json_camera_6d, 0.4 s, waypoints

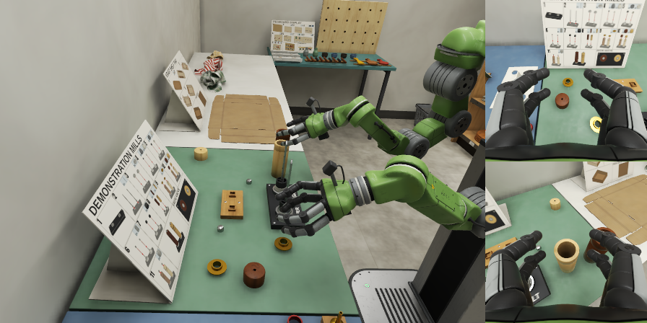R 155 -97 1128, -76 21 61, 48 -44 76, 71, tips 18 -44 146, 18 43 147, -18 43 147, -18 -43 147. L 92 111 714, -92 31 26, 6 -52 85, 51, tips 18 34 146, 18 -33 147, -18 -34 146, -18 34 146. Base. Camera 1480, 5 -85 -52
{"right": {"position": [0.155, -0.097, 1.128], "rotation": [-0.425, -0.874, -0.237, 0.484, -0.441, 0.756], "gripper": 0.071, "thumb": [0.018, -0.044, 0.146], "index": [0.018, 0.043, 0.147], "middle": [-0.018, 0.043, 0.147], "ring": [-0.018, -0.043, 0.147]}, "left": {"position": [0.092, 0.111, 0.714], "rotation": [-0.394, -0.798, -0.456, 0.064, -0.519, 0.852], "gripper": 0.051, "thumb": [0.018, 0.034, 0.146], "index": [0.018, -0.033, 0.147], "middle": [-0.018, -0.034, 0.146], "ring": [-0.018, 0.034, 0.146]}, "base": [0.000, 0.000, 0.000]}

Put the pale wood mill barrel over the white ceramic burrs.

{"right": {"position": [0.143, -0.082, 1.144], "rotation": [-0.424, -0.874, -0.238, 0.484, -0.440, 0.756], "gripper": 0.071, "thumb": [0.018, -0.042, 0.146], "index": [0.018, 0.043, 0.147], "middle": [-0.018, 0.042, 0.147], "ring": [-0.018, -0.042, 0.147]}, "left": {"position": [0.091, 0.112, 0.714], "rotation": [-0.395, -0.798, -0.456, 0.064, -0.519, 0.852], "gripper": 0.051, "thumb": [0.018, 0.034, 0.146], "index": [0.018, -0.033, 0.146], "middle": [-0.018, -0.034, 0.146], "ring": [-0.018, 0.034, 0.146]}, "base": [0.000, 0.000, 0.000]}
